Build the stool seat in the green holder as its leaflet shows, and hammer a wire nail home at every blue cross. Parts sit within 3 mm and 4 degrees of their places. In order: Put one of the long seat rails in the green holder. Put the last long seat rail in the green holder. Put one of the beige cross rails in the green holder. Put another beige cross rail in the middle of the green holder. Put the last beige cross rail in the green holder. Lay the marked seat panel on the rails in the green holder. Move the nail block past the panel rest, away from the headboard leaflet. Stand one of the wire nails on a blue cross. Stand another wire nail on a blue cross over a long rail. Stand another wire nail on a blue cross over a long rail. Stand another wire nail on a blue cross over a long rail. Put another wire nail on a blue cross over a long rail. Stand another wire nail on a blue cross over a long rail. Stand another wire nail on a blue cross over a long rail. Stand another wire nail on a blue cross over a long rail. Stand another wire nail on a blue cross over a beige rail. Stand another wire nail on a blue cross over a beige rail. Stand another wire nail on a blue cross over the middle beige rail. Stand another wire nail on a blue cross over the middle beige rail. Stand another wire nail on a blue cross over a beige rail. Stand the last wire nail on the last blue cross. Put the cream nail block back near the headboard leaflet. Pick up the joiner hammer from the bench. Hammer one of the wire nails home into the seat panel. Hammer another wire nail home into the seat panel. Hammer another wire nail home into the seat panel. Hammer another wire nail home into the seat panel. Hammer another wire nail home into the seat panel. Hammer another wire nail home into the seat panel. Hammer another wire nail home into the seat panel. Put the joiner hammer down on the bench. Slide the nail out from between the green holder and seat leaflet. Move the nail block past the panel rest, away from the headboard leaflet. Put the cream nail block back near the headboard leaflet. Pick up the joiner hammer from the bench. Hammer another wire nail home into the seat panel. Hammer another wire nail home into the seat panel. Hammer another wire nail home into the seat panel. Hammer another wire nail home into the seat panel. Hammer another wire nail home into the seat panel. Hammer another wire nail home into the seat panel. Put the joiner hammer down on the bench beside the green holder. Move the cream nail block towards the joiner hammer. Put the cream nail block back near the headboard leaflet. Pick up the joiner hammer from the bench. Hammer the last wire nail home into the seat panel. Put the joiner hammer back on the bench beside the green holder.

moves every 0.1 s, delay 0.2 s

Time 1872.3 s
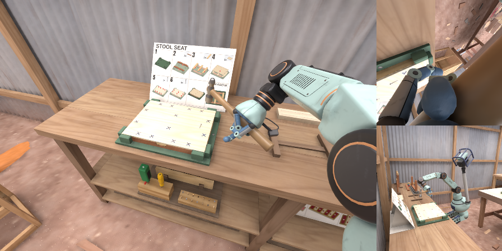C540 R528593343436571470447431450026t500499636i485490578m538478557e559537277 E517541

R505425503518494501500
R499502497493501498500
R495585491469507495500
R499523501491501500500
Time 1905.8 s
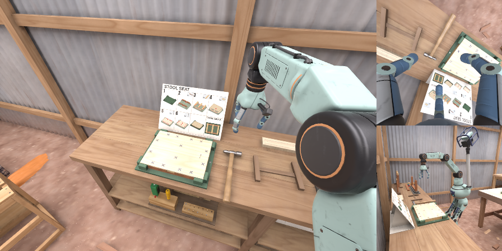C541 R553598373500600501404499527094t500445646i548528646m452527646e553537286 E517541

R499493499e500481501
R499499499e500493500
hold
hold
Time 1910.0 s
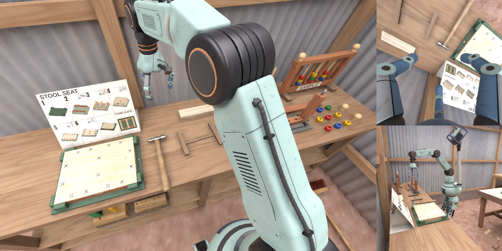C550 R467598381500600500404500470094t500445646i548528646m452527646e515530309 E484551

B510496501
B510496501
B510496500
B509496500
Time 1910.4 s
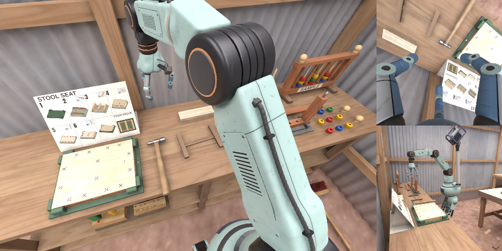C551 R467598381500600500404500470094t500445646i548528646m452527646e514530308 E484551

B509496500
B510496500
B510496500
B510496500
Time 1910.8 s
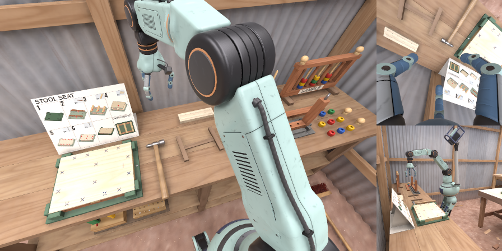C550 R467598381500600500404500470094t500445646i548528646m452527646e514530309 E484551

B509496500
B509496500
B509497500
B508497500
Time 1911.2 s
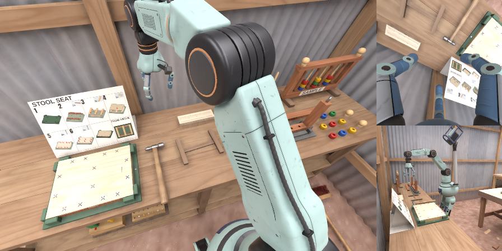C551 R467598381500600500404500470094t500445646i548528646m452527646e515530308 E484551

B507497501
B507497501
B507497500
B506498500
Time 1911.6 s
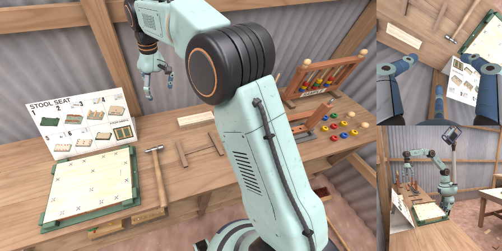C551 R467598381500600500404500470094t500445646i548528646m452527646e515530309 E484551

B505498500
B504498500
B503498500
B502499500
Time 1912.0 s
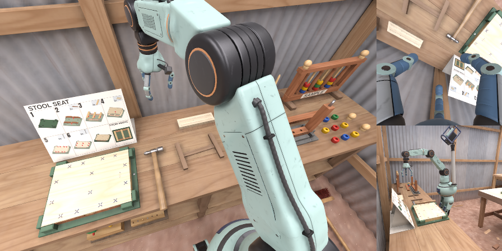C551 R467598381500600500404500470094t500445646i548528646m452527646e515530309 E484551

B502500500
hold
hold
hold
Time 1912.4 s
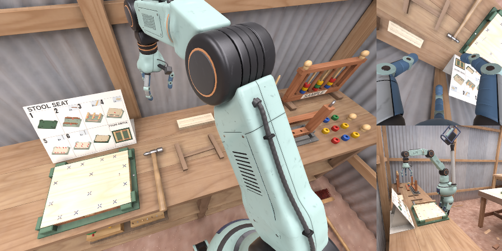C551 R467598381500600500404500470094t500445646i548528646m452527646e515530309 E484551

hold
hold
hold
hold
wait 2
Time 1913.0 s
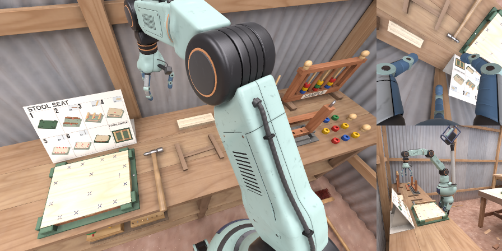C551 R467598381500600500404500470094t500445646i548528646m452527646e515530309 E484551

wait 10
R501502502500501500500
R503509508500506500500
R507522518500515500500
R513537530500524500500
R520550539500532500500
R528562544500539500500
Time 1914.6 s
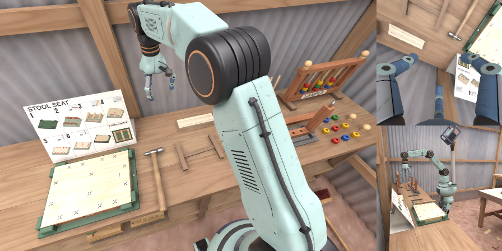C550 R468603385500600500402500481094t500445646i548528646m452527646e514533312 E484551

R536570545501543500500
R543576544501546500500
R546577539501547500500
R548575533501545499500
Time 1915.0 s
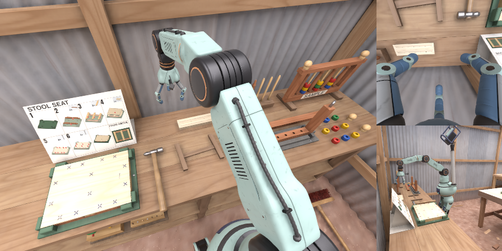C551 R477624401500600499404500528094t500445646i548528646m452527646e516550326 E484551

R546567525501540499500
R539556517502533500500
R530542511502525500500
R519525506501515500500
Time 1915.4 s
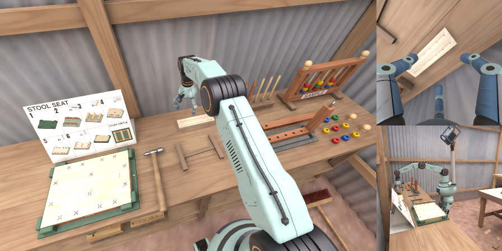C551 R500660418500600498449501586094t500445646i548528646m452527646e524572339 E484551

R508510502501506500500
R502502500
hold
hold
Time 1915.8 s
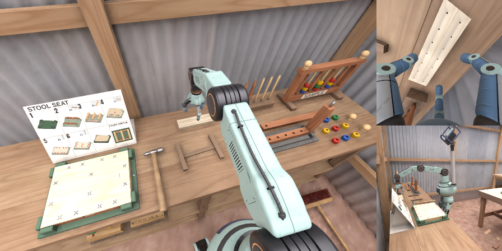C551 R509673421500600500472500596094t500445646i548528646m452527646e528580342 E484551

Rt500495500i505502500m496503500
hold
Ri504502500
hold
